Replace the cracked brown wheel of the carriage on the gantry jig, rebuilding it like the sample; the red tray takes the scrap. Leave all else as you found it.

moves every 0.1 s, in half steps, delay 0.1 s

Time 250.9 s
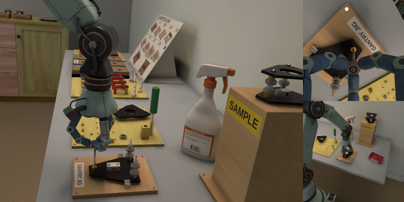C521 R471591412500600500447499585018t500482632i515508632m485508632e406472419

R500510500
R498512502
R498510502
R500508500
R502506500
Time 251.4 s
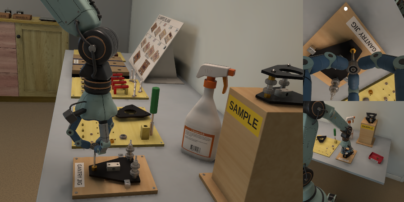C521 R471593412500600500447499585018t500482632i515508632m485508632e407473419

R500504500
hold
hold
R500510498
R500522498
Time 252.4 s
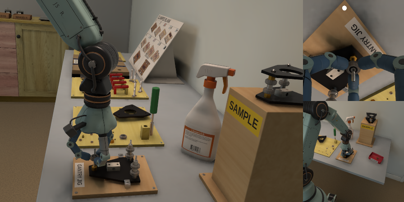C521 R472602412500600500447499585018t500483632i515508632m485509632e413476418

R498514500
R500506500
R500502500
hold
hold
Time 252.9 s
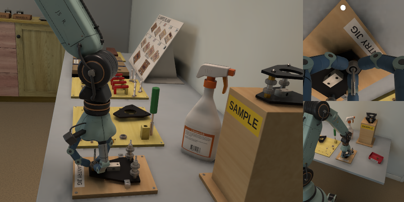C521 R471605412500600500447499585018t500483632i515508632m485508632e415478418

Rt500501500i498499499m502499499
Rt500500499i499500500m501500500
Rt500498500i502501500m498501500
Rt500496500i504502500m496502500
hold
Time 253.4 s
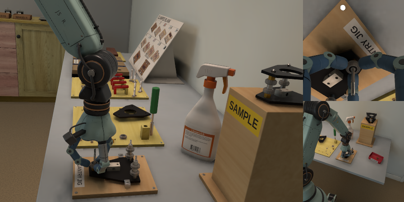C521 R471605412500600500447499585021t500481632i516509633m484509633e415478418

Rt500498500i503502500
Rt500499500m499501500
hold
R500494500m500501500
R500480500
R500456500
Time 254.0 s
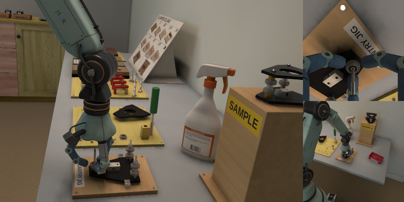C521 R471605412500600500447499585028t500478632i519511632m481511633e414478418

R500434500
R499436520498504500500
R498462556498510500500
R500490586500516500500t500501500i499499499m502499499
R498510600500520500500t500503499i496498498m504498498
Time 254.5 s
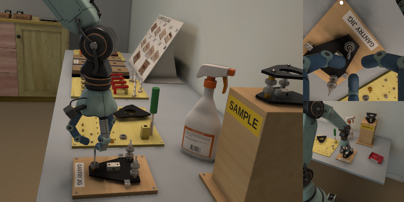C521 R471592418500600499450501587028t500478632i519511632m481511633e406472421

R497522606502520500500t500501500i499500500m501499500
R495524608502520500500t500502499i497498499m503498499
R495524608502520500500t500502501i499499501m501499501
R497524606502518500500t500501500i498499500m502499500
R496524602502518502500t500502501i499500501m500500501
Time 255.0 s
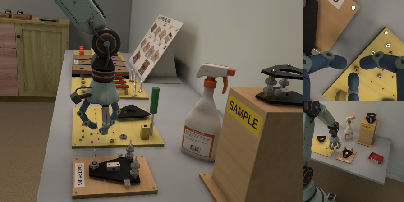C521 R470596446500600499467501594022t500480632i516509631m484509632e408475430

R496520590500518500500t500501499i498499499m502499499
R497516572502514500500t500499500i501500500m500500501
R498510550502510500500t500500501i500500501
R499506528t500500501
hold
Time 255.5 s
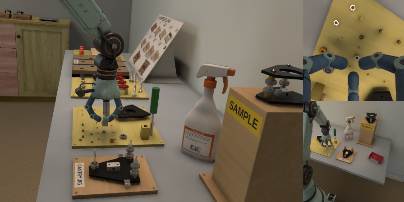C521 R469601469500600499481501598020t500481632i516509632m485509633e412480439

R500500502
hold
hold
R500514500
R500528498
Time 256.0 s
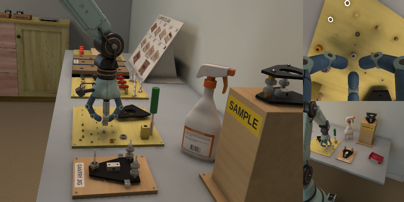C521 R469602470500600500481500598020t500482633i516509633m484509633e413481439

R500534498
R500532500
R500526500
R500522500
R500512500
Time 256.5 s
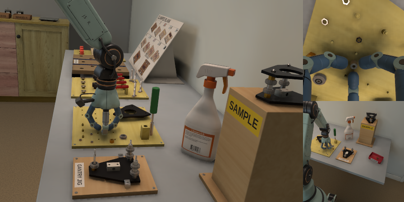C521 R469610470500600500481500598020t500482633i516509633m484509633e416484441

R500504500
hold
Rt500505500i495497500m505497500
hold
Rt500505500
Rt500505500i495497500m505497500
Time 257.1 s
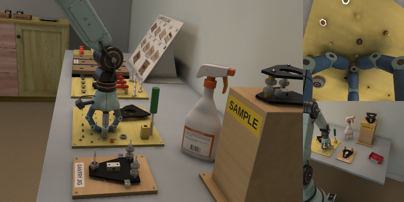C521 R469611470500600500481500598013t500485633i513507633m487507633e417485442

Rt500504500i495497500m505497500
Rt500500499i499500499m501500499
Rt500501497i496498496m504498496
Rt500504496i493496494m507496494
Rt500506496i491495493m509495493
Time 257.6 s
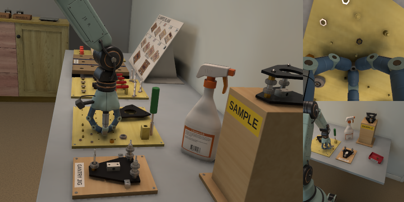C521 R469611470500600500481500598008t500487632i510506633m490506633e417485442

hold
Ri492496495m508496495
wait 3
R500492500
R500484498
R500472492
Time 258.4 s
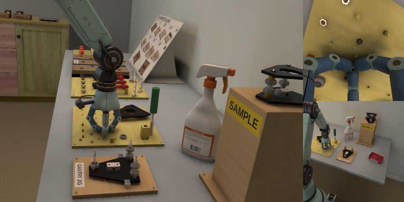C521 R469610470500600500481500598006t500489631i509505632m490505632e417485442

R499464482
R502466456
R505472430
R505474418
R502474416
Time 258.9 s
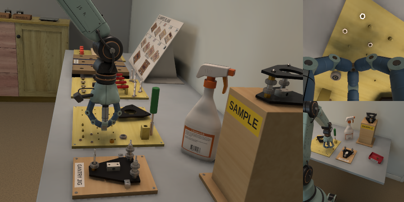C521 R469602460500600500481500598006t500489631i509505632m490505632e412479436

R502474414
R502474416
R502474416
R504474416
R504474414
